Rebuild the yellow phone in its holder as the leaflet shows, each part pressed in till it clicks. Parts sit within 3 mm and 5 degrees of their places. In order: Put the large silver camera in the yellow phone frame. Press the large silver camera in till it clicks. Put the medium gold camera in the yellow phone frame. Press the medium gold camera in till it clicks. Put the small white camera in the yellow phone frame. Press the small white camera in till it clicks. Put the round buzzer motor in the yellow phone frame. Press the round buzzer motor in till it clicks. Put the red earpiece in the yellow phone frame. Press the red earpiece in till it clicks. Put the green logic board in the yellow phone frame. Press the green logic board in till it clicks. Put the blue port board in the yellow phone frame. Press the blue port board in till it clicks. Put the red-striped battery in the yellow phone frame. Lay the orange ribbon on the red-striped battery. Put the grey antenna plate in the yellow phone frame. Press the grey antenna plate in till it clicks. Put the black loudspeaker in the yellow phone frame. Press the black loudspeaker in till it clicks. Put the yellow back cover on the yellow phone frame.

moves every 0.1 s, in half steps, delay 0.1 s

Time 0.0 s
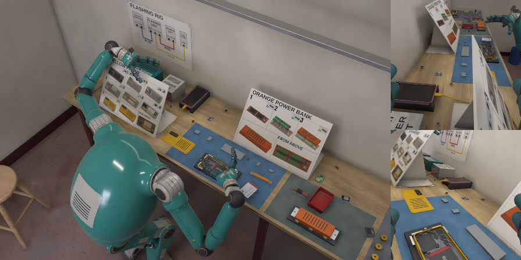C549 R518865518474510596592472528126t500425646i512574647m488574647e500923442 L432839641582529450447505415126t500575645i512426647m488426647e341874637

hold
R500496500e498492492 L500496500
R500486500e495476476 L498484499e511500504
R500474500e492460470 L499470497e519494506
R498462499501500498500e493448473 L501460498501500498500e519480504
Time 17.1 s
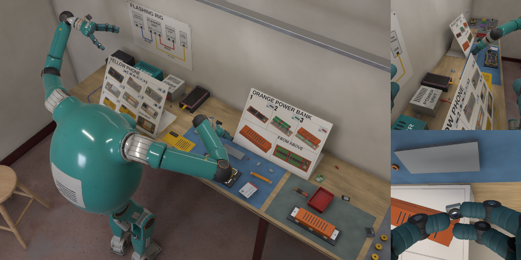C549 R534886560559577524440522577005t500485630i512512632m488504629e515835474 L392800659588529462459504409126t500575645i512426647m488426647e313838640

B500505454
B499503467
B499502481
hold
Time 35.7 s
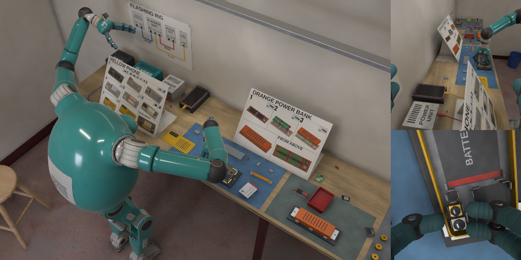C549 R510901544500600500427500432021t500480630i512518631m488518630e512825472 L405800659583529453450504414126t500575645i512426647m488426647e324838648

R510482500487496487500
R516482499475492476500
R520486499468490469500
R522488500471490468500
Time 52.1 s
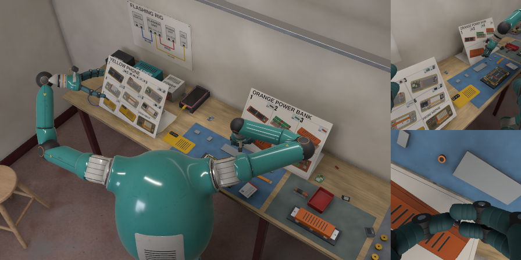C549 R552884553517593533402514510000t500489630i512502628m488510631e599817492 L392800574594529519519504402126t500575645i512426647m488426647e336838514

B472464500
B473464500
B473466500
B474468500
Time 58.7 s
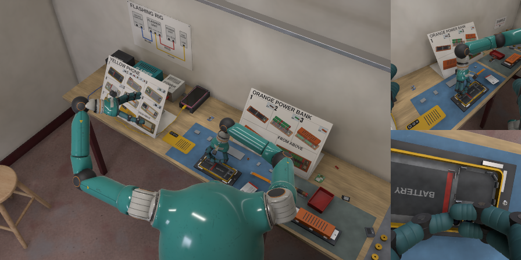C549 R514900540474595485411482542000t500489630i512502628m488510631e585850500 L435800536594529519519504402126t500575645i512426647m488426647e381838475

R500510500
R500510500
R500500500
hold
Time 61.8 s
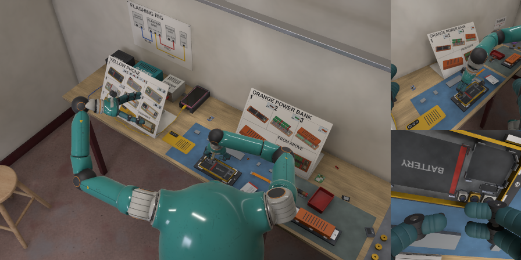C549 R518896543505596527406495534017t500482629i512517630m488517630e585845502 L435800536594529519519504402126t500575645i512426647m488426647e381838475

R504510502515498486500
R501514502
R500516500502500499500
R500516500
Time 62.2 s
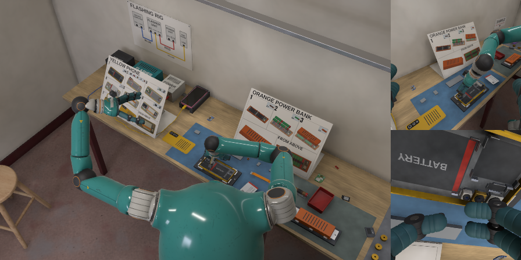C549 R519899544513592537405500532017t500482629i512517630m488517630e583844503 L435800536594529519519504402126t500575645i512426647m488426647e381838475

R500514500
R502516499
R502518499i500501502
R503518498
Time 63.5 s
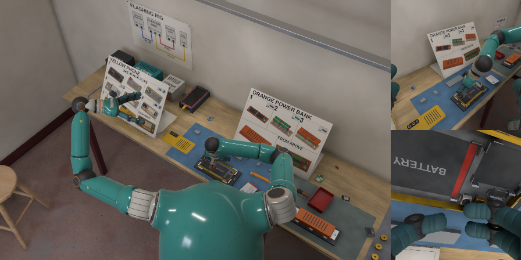C549 R519899544512593536403502526018t500482629i512518633m488517630e585843503 L435800537594529519519504402126t500575645i512426647m488426647e381838475

R538448505489448490500i500500498
R550460505488442488500i500497495
R560474506487440487500t500499500m500501500
R562486507487442487500
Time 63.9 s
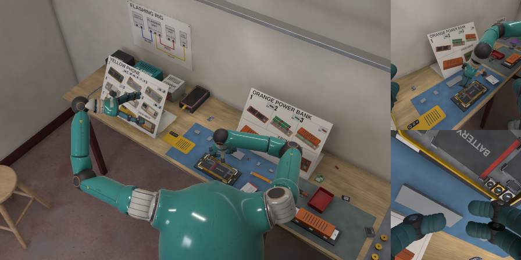C549 R527890545506594532401509492020t500481629i512520633m488517631e594836503 L435800536594529519519504402126t500575645i512426647m488426647e381838475

R565494507486442485500
R565502507484442486500
R562508507483442487500t500499500m500501500
R561516508481442488500
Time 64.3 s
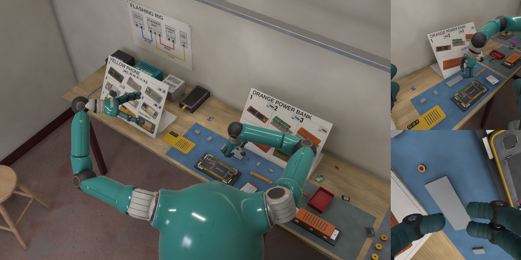C549 R541888546503597525416516448021t500481629i512518631m488518631e606829499 L435800536594529519519504402126t500575645i512426647m488426647e381838475

R556524508478442490500
R545534505475444494500
R534544505476446496500
R519548505482454497500
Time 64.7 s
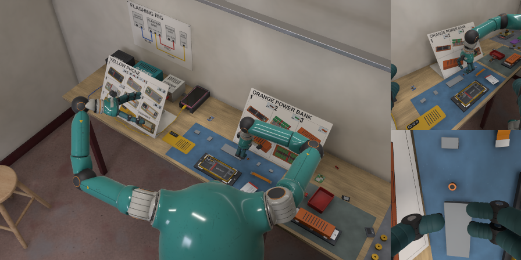C549 R553893547502600510447509416022t500480629i512518631m488519631e610828496 L435800536594529519519504402126t500575645i512426647m488426647e381838475

R508544502487462498500
R504528500493478500500
hold
R500500500
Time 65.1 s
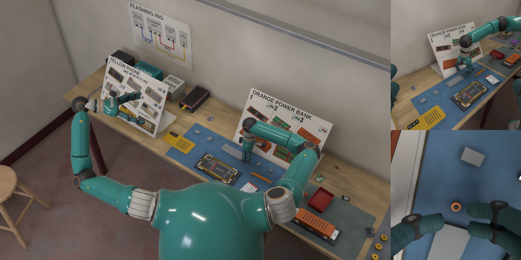C549 R556902547501600499472500404022t500480629i512518631m488519631e608831497 L435800536594529519519504402126t500575645i512426647m488426647e381838475

hold
hold
R498504501501500502500
R497510499
R497512499501500502500
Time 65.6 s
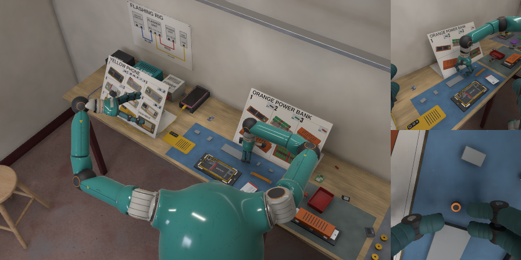C549 R555903547500600500472500404022t500480629i512518631m488519631e608832497 L435800536594529519519504402126t500575645i512426647m488426647e381838475

R498512501
R498510501
R500512500
R500512500
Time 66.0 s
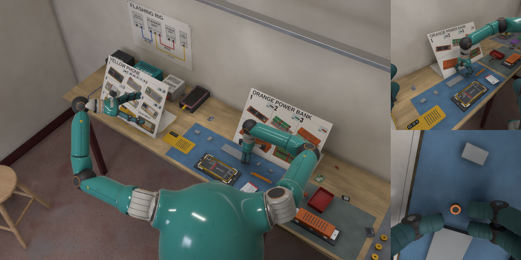C549 R555905547500600500472500404022t500480629i512518631m488519631e608833497 L435800536594529519519504402126t500575645i512426647m488426647e381838475

R500512500
R500510500
R500510500
R500500500i500501500
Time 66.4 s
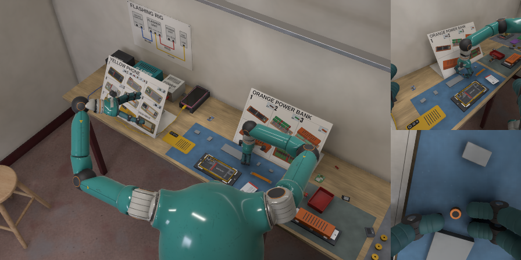C549 R555907547500600500472500404022t500480629i512518630m488519630e607834497 L435800536594529519519504402126t500575645i512426647m488426647e381838475

hold
hold
hold
Rm500500501
hold
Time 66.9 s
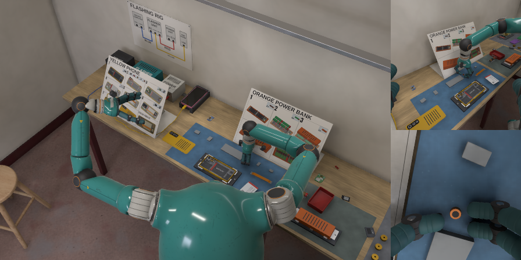C549 R555907547500600500472500404022t500480629i512519630m488519631e608834497 L435800536594529519519504402126t500575645i512426647m488426647e381838475

hold
R500498500
Rt500505500i500495500m500495500
R498498501
Rm500494499
Rt500503500i500495500m500495499
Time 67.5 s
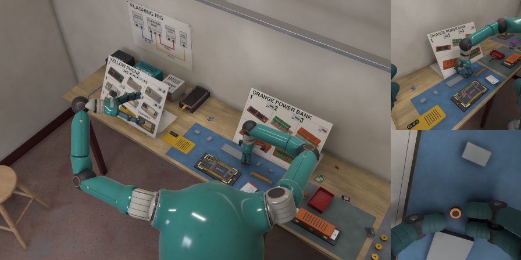C549 R555906547500600500472500404014t500484629i512515630m488515631e607834497 L435800536594529519519504402126t500575645i512426647m488426647e381838475

Rt500503500i500495500m500495500
Ri500495500m500495500
Rt500503500i500495500m500495500
Rt500504500i500495500m500495500
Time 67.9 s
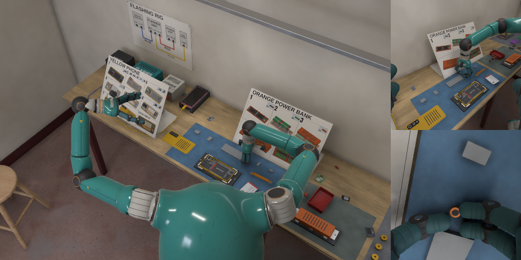C549 R555906547500600500472500404006t500487629i512510630m488509630e607834497 L435800536594529519519504402126t500575645i512426647m488426647e381838475

Rt500499500i500499500m500501500
Rt500501498i500498498m500500499
Rt500503497i500497497m500499498
Rt500505497i500496497m500497498
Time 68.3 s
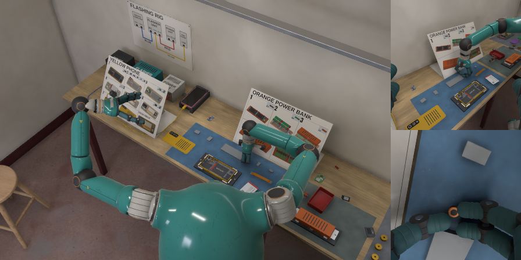C549 R555906547500600500472500404005t500486630i512509631m488508630e607834497 L435800536594529519519504402126t500575645i512426647m488426647e381838475

Ri500496498
Rt500505498i500495498
Rm500498500
Ri500494497
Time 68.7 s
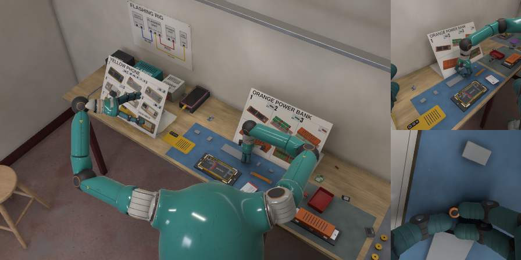C549 R555906547500600500472500404003t500488629i512510631m488505628e607834497 L435800536594529519519504402126t500575645i512426647m488426647e381838475

hold
R499494498
R498472497
R494448494501496502500
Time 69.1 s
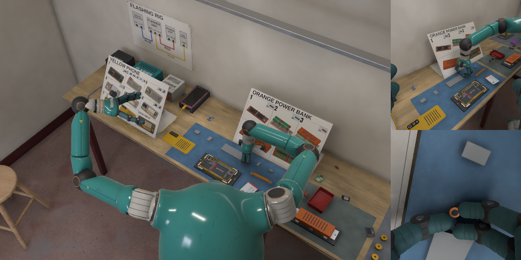C549 R555905547500600500472500404002t500488629i512510631m488504628e608833497 L435800536594529519519504402126t500575645i512426647m488426647e381838475

R483434480503494501500
R469434465503492501500
R454452451503490501500
R441474442500490500500
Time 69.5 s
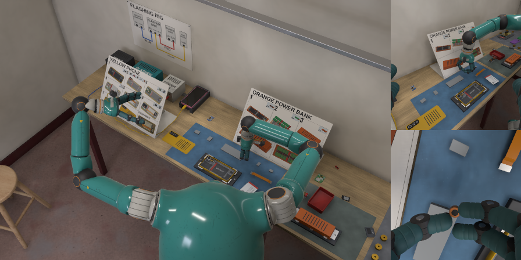C549 R550891542499600502477502403002t500488629i512510631m488504628e610827497 L435800536594529519519504402126t500575645i512426647m488426647e381838475

R437494438497490499500
R441508442497492499500
R453522454497494499500
R468532466497494499500
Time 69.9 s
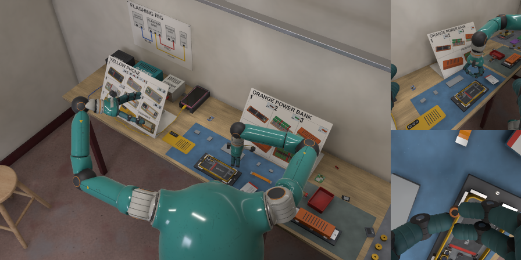C549 R537891529500600502484502401002t500488629i512510631m488504628e605829499 L435800536594529519519504402126t500575645i512426647m488426647e381838475

R480538479497494499500
R489536490498496501500t500505498i500493497
R496522498
hold
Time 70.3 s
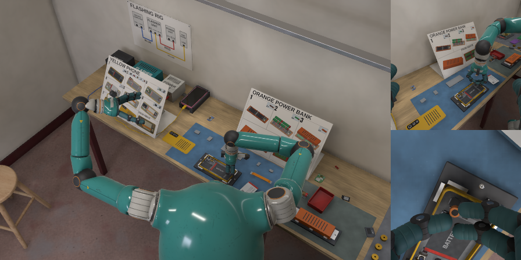C549 R533898525500600500487500401002t500488629i512510631m488504628e602833500 L435800536594529519519504402126t500575645i512426647m488426647e381838475

R500500500
Rt500505497i500491496m500499500
hold
R499506503
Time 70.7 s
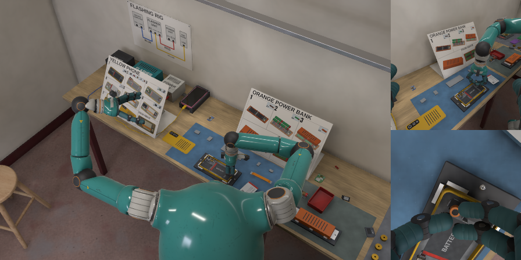C549 R533899525500600500487500401002t500488630i512511632m488503628e602834499 L435800536594529519519504402126t500575645i512426647m488426647e381838475

R499510503499498498500
R498510501
R498508501
R500510500
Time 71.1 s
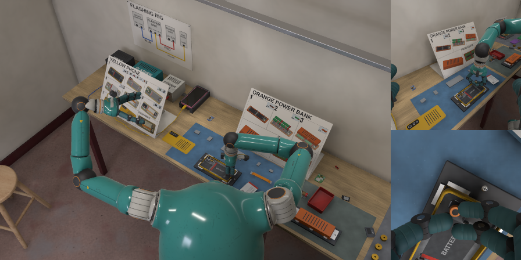C549 R532900525500600500488500401001t500488630i512510632m488503628e602835500 L435800536594529519519504402126t500575645i512426647m488426647e381838475

R502510499
R503510501
R500500500
hold
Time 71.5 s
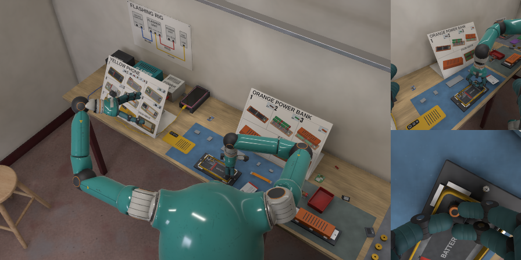C549 R532901525500600500488500401002t500488630i512510631m488503628e601835500 L435800536594529519519504402126t500575645i512426647m488426647e381838475

hold
hold
hold
hold
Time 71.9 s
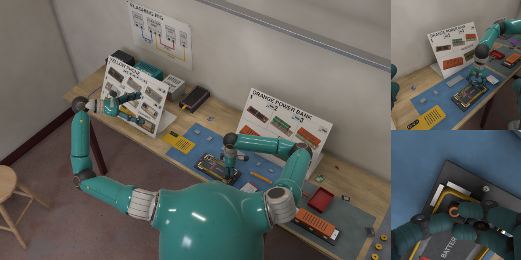C549 R532901525500600500488500401002t500488630i512510632m488503628e601835500 L435800536594529519519504402126t500575645i512426647m488426647e381838475

R503500501
R503498498t500504498i500494496
Rt500501499i500498499
R502500499t500499500i500501500m500501500
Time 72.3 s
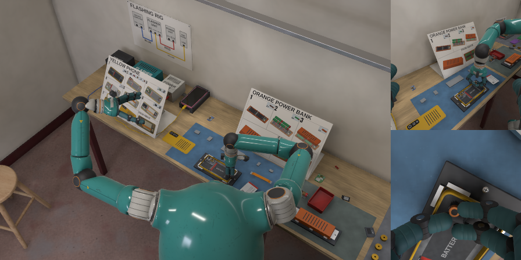C549 R533901525500600500488500401002t500487630i512510632m488503628e602835499 L435800536594529519519504402126t500575645i512426647m488426647e381838475

Rt500498500i500503500m500502500
Rt500496500i500504500m500504500
Rt500495500i500506500m500505500
Rt500494499i500510500m500512501
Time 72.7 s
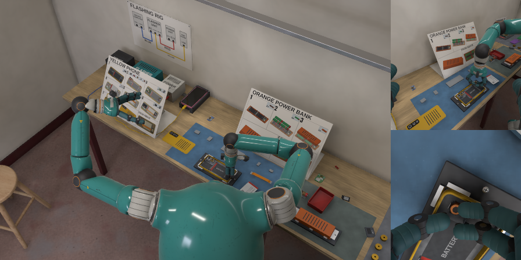C549 R533901525500600500488500401008t500484630i512511631m488506628e602835499 L435800536594529519519504402126t500575645i512426647m488426647e381838475

Rt500497499i500510500m500511502
Ri500508500m500509502
Ri500505500
hold
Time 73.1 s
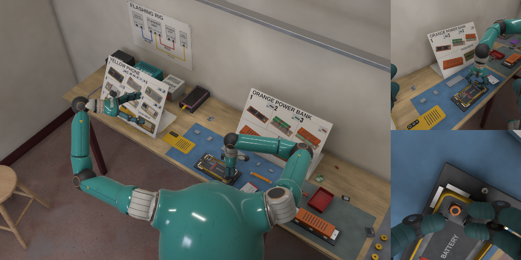C549 R533901525500600500488500401021t500481629i512520630m488516630e602835499 L435800536594529519519504402126t500575645i512426647m488426647e381838475

hold
Ri500500501
Ri500499500
Ri500498500
Ri500498500
Ri500498500
R500500500501500502500i500498500
R499492503501498509500i500498500
R499484505500494519500
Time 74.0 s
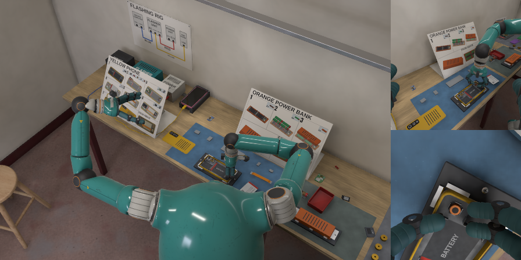C549 R533901525499600500488500401021t500481629i512519630m488518630e602835499 L435800536594529519519504402126t500575645i512426647m488426647e381838475

R499486505500488531500
R497490507500484542500
R496492509500482549500
R497492511500484549500
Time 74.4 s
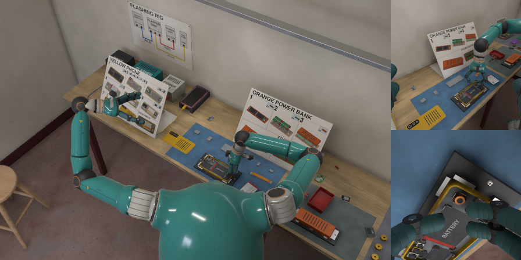C549 R531898527473596499498498400020t500481629i512518630m488518630e611836494 L435800536594529519519504402126t500575645i512426647m488426647e381838475

R499496510502486541500
R498502508502490529500
R498512504500494516500
R498518501
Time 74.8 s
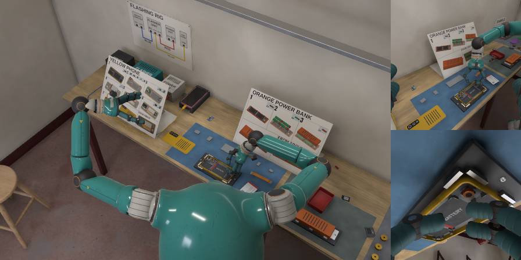C549 R531897529449586496508500400020t500481629i512518630m488518630e619842486 L435800536594529519519504402126t500575645i512426647m488426647e381838475

R500518500
R500518500
R500518500
R502522499i500501502
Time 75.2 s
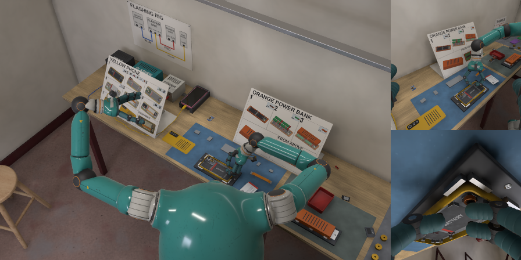C549 R530900528447585496508500400020t500481629i512517628m488518630e618844485 L435800536594529519519504402126t500575645i512426647m488426647e381838475

R503522501i500502503
Ri500502505
Ri500502506
hold
Ri500503507
